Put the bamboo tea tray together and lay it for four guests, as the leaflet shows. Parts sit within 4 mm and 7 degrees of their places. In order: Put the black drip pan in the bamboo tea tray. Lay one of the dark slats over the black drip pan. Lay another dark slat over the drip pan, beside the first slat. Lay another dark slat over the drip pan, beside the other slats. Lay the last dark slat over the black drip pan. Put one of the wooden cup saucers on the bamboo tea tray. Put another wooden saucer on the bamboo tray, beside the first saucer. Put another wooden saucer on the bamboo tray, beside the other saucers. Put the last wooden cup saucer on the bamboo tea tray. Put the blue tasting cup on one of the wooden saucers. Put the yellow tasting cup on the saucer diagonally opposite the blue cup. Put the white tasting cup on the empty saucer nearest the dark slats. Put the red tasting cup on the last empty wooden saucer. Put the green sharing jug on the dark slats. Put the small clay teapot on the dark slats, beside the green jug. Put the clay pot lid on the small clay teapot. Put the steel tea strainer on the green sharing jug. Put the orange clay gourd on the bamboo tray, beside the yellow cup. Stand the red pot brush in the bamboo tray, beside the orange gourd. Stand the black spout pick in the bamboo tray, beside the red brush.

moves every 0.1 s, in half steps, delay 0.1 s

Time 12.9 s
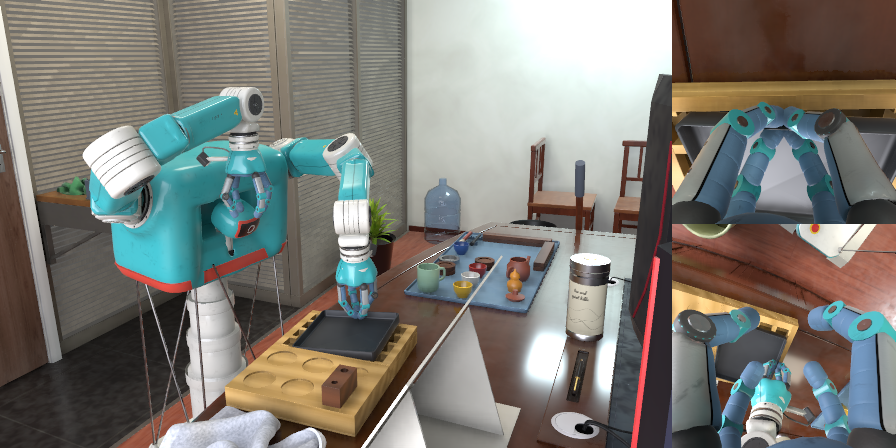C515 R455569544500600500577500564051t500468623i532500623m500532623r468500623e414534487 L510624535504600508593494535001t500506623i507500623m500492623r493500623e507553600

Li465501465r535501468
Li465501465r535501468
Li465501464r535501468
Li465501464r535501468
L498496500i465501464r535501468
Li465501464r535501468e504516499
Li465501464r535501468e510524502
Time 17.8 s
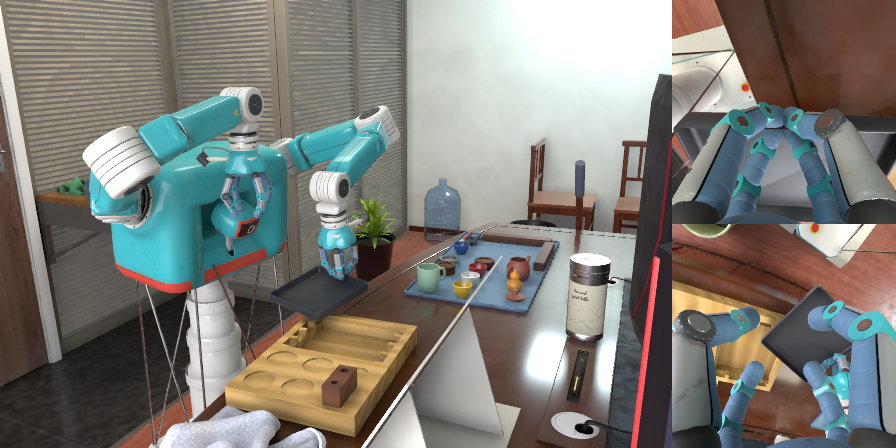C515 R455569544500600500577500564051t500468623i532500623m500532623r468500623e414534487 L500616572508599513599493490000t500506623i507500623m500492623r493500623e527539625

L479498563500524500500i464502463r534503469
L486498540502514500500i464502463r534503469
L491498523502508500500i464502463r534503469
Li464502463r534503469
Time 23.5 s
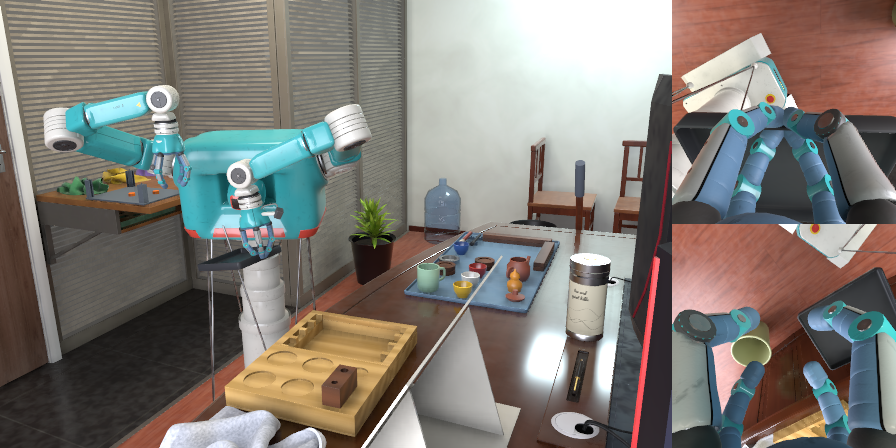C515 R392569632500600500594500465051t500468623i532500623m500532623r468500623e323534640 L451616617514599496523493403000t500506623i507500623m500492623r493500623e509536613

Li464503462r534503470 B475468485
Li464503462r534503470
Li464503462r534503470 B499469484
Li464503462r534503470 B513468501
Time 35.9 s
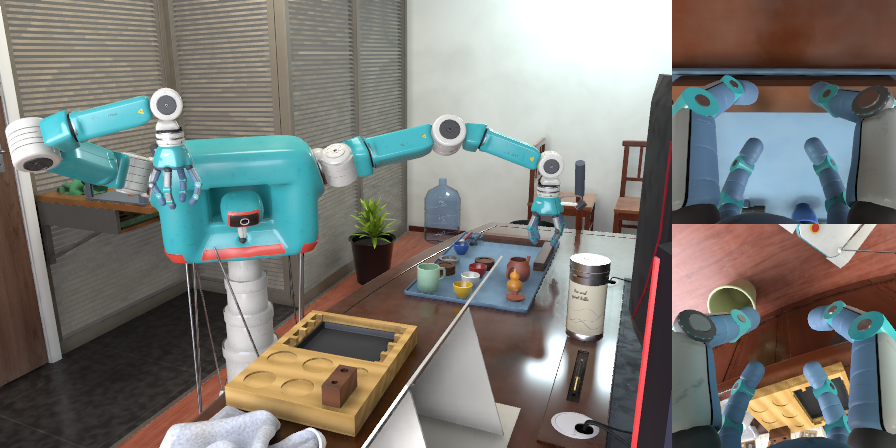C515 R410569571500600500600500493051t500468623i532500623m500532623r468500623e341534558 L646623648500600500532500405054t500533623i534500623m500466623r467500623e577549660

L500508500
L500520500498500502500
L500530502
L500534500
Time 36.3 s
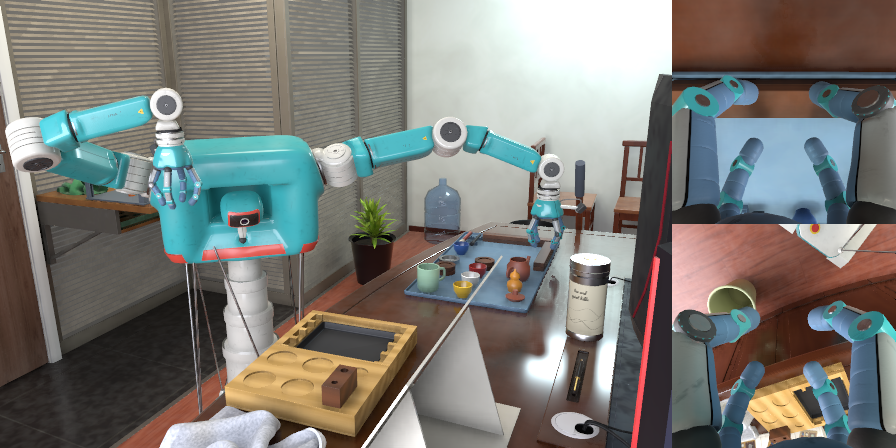C515 R410569571500600500600500493051t500468623i532500623m500532623r468500623e341534558 L646627648500600499532499405054t500533623i534500623m500466623r467500623e578551658

L500526500
L500516500
L500506502
hold
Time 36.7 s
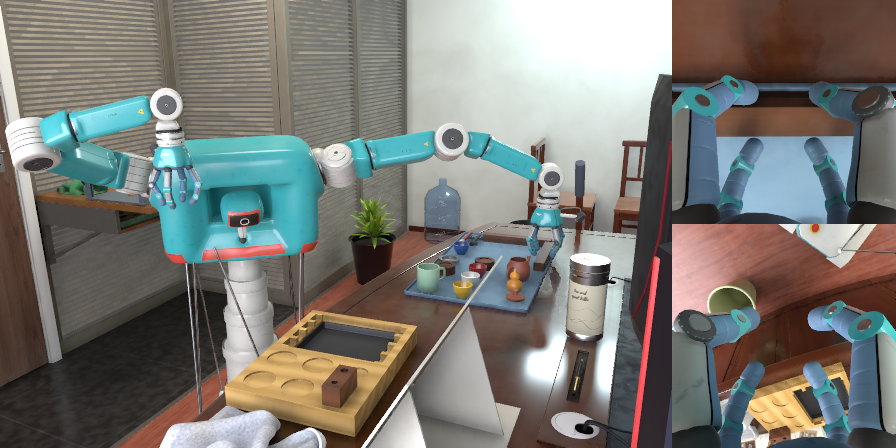C515 R410569571500600500600500493051t500468623i532500623m500532623r468500623e341534558 L646632648500600499532499405054t500533623i534500623m500466623r467500623e578554657

hold
Lt500495500i495500500m500505500r505500500
Lt500487500i487500500m500512500r513500500
Lt500487500m500512500
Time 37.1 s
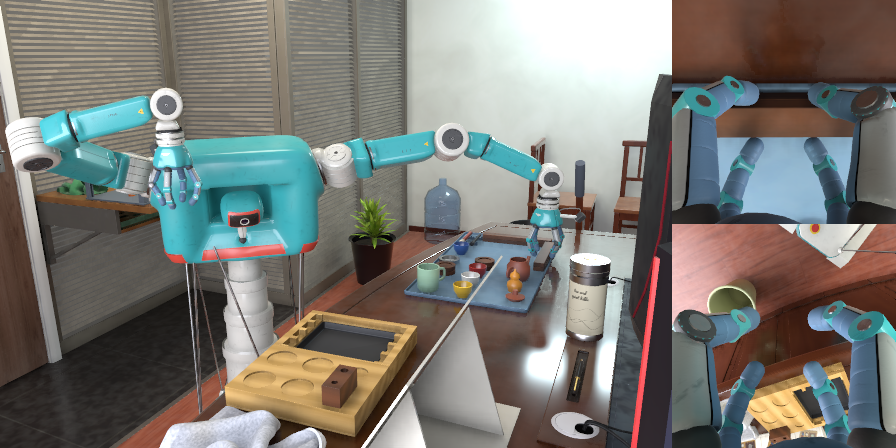C515 R410569571500600500600500493051t500468623i532500623m500532623r468500623e341534558 L646632648500600499532499405049t500531624i532500623m500468623r469500624e578554657

Lt500493500m500509500
Lt500496497i494500497m500507497r508500496
Lt500490494i487500493m500515493r516500492
Lt500486492i481500490m500520490r521500489
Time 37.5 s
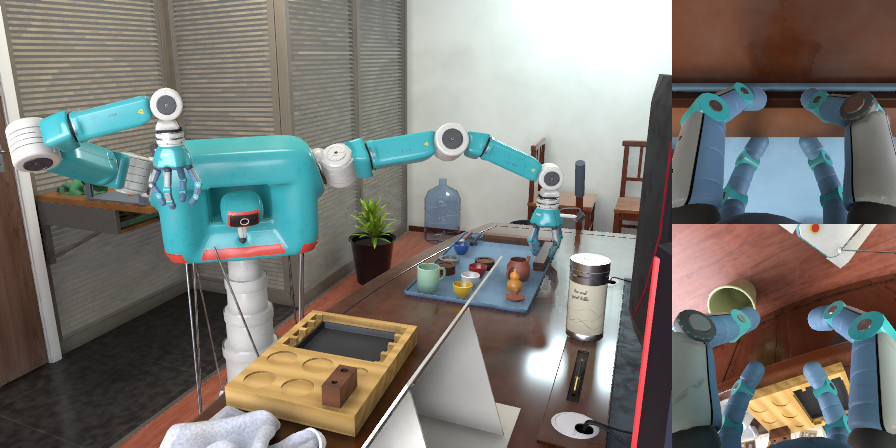C515 R410569571500600500600500493051t500468623i532500623m500532623r468500623e341534558 L646632648500600499532499405039t500526623i526500624m500474624r474500624e578554657

Li482500491m500518491r519500491
Lt500487494
Lt500488495i483500493m500517492
hold
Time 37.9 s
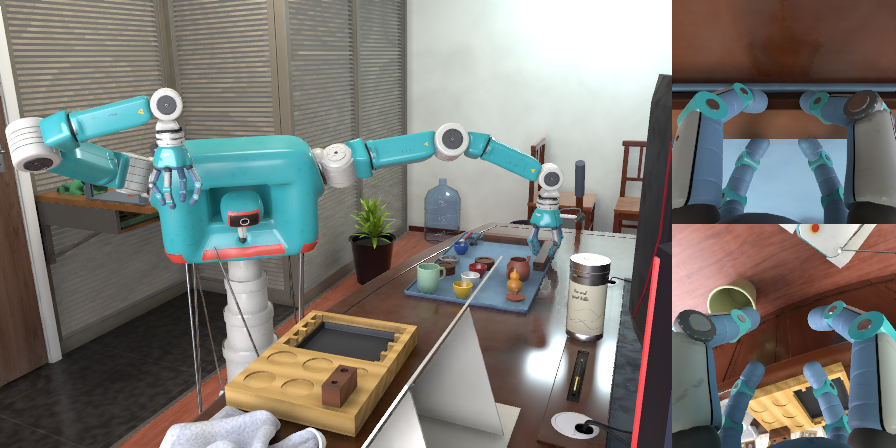C515 R410569571500600500600500493051t500468623i532500623m500532623r468500623e341534558 L646632648500600499532499405037t500525622i525500622m500474622r474500623e578554657

L500496502
L500484502
L498468502
L496444499
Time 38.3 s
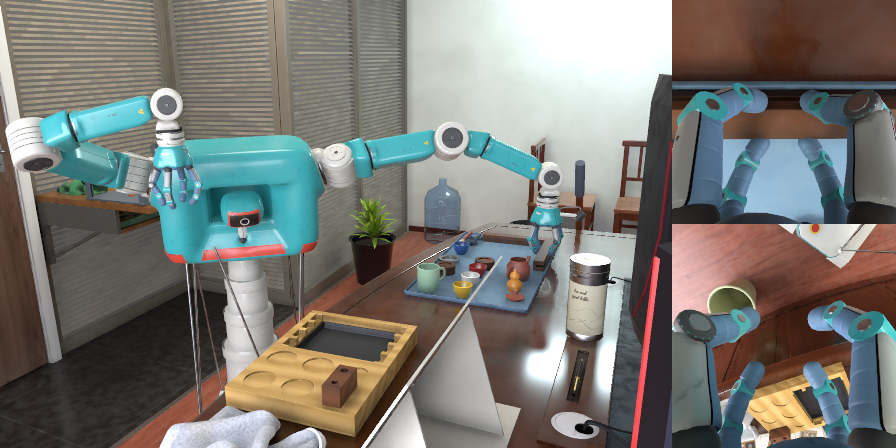C515 R410569571500600500600500493051t500468623i532500623m500532623r468500623e341534558 L646629648500600499532499405037t500525623i525500622m500475622r474500623e578552658

L489428494502502500500
L467442473502508500500
L441468447502516500500
L428484432500522500500
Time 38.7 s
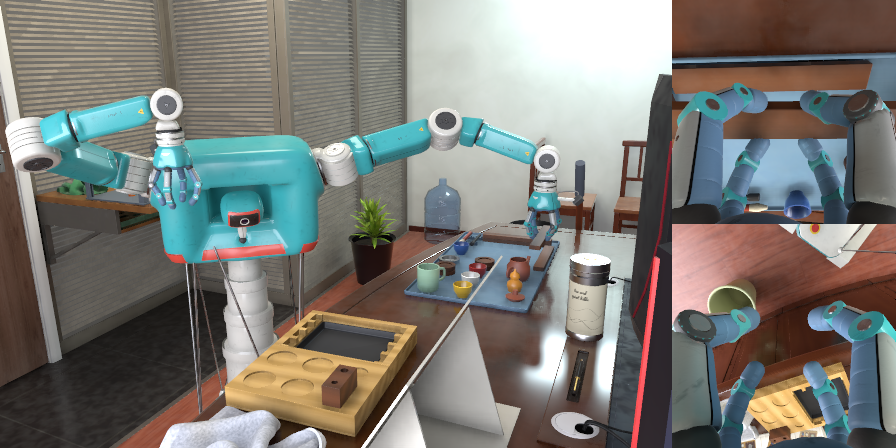C515 R410569571500600500600500493051t500468623i532500623m500532623r468500623e341534558 L638618642500600500525500403037t500525623i525500622m500475622r474500623e575544667

L425492428500524500500
L423496425500524500500
L421496427500524500500
L421496427500524502500
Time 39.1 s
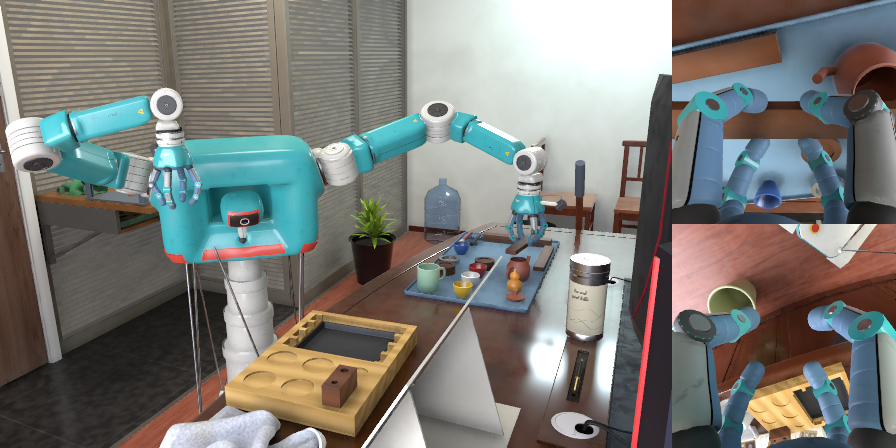C515 R410569571500600500600500493051t500468623i532500623m500532623r468500623e341534558 L621617625500600501507501400037t500525623i525500622m500475622r474500623e572540673

L421496427500524502500
L421496427500524502500
L421496427500524500500
L421496427500524500500
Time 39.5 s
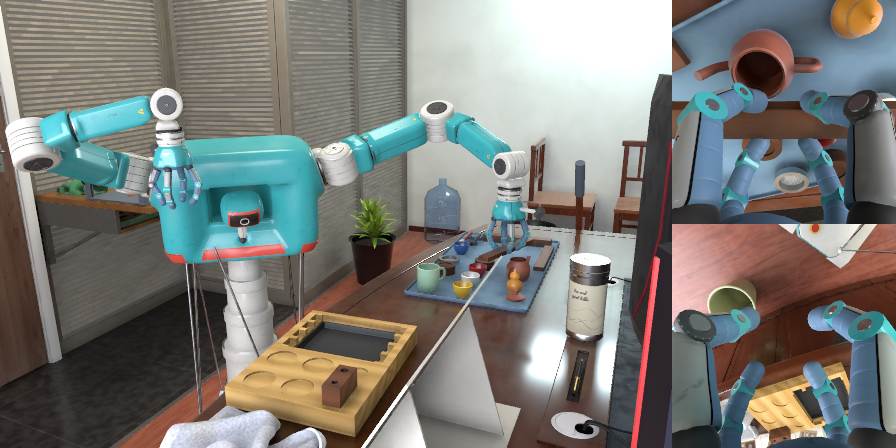C515 R410569571500600500600500493051t500468623i532500623m500532623r468500623e341534558 L604616609500600501489501401037t500525623i525500622m500475622r474500623e573541670

L423496427498524502500
L423496425498522502500
L421496425500522500500
L421496427500524500500
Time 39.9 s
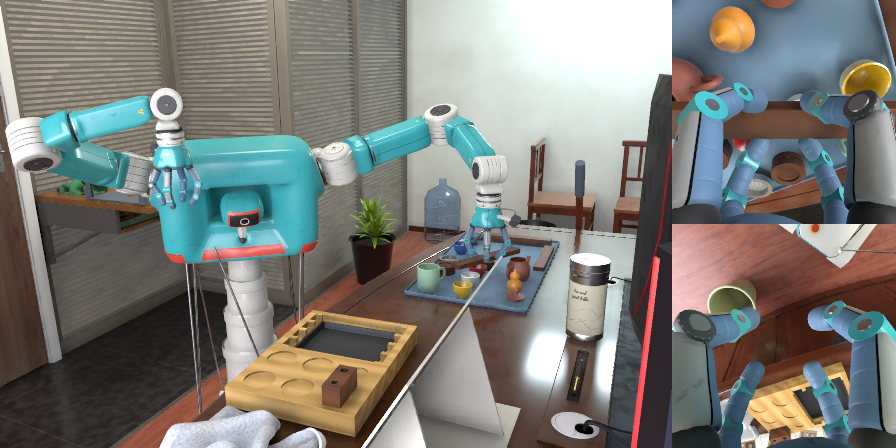C515 R410569571500600500600500493051t500468623i532500623m500532623r468500623e341534558 L587616593500600500472500404037t500525623i525500622m500475622r474500623e575543661

L421498427500524502500
L423498427500524502500
L423500427500524500500i483501493m499517493r519501492e501510425
L421502427498524500500i483501493m499517493r519501492e496510420
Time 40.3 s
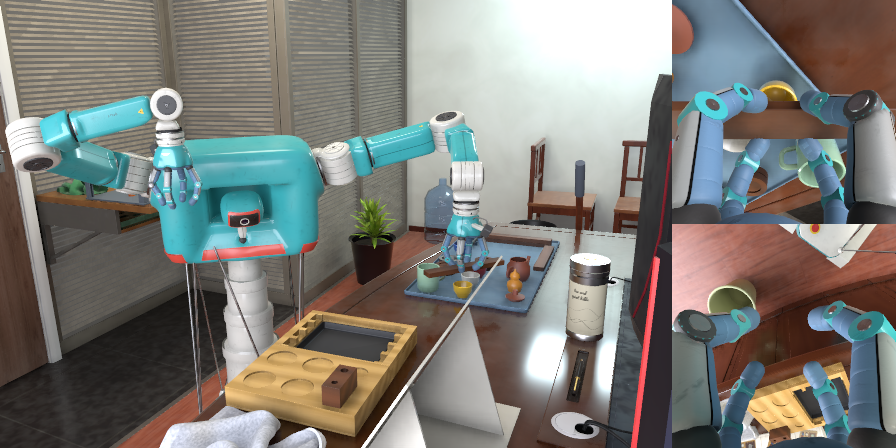C515 R410569571500600500600500493051t500468623i532500623m500532623r468500623e341534558 L570616577500600501454500411037t500525623i525500622m500475622r474500623e577546646

L421502427498524500500i483501493m499517493r519501492e490510416
L422504429500524500500i483501493m499517493r519501492
L423502427500522500500i483501493m499517493r519501492
L421502427500522500500i483501493m499517493r519501492
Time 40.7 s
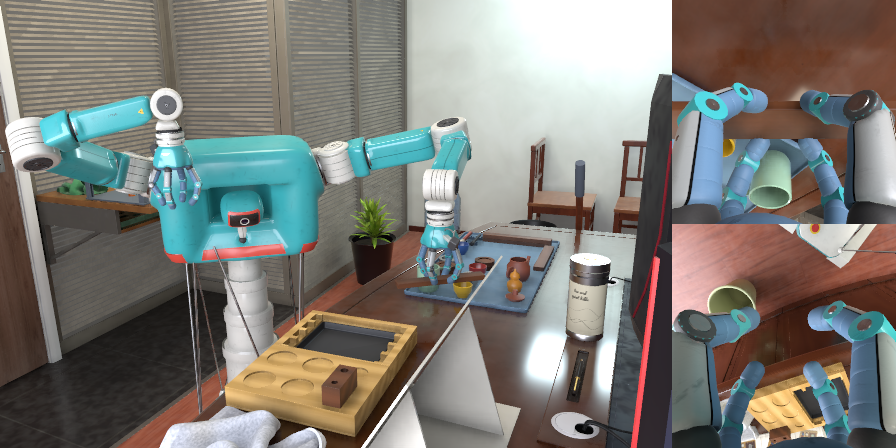C515 R410569571500600500600500493051t500468623i532500623m500532623r468500623e341534558 L553618560500600501439500421037t500525623i525500622m500475622r474500623e573549627

L420502429498524500500i483502493m499517493r519502492
L420502429498524500500i483502493m499517493r519502492
L421502427500524500500i483502493m499517493r519502492
L423502427500524500500i483502493m499517493r519502492
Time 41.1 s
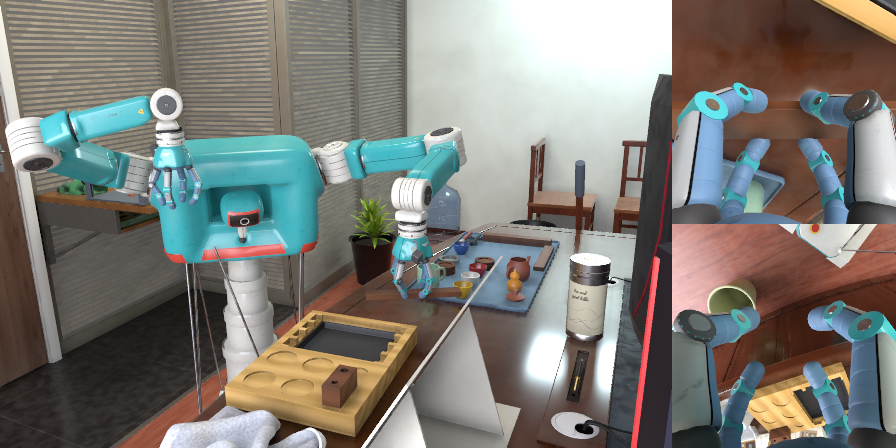C515 R410569571500600500600500493051t500468623i532500623m500532623r468500623e341534558 L535619544500600501426500433037t500525623i525500622m500475622r474500623e565553608

L422502429498524500500i483502493m499517493r519502492
L422502429498524500500i483502493m499517493r519502492e433510425
L422502429500522500500i483502493m499517492r519502491
L421502427500522500500i484502493m499517492r519502491
